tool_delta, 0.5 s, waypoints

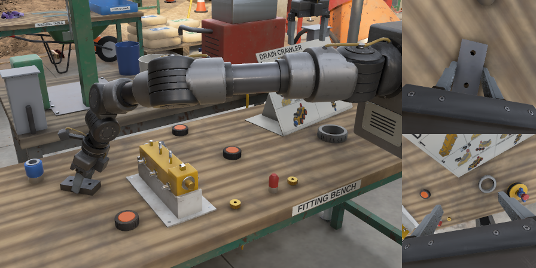R 334 293 1331, 0 100 0, 92 0 40, 110. L -338 608 987, -40 91 12, 30 0 95, 48. Base. Camera 1448, -1 42 91, 100 1 0

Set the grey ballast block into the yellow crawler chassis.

R500500500 L512503472498499500490 B500500500
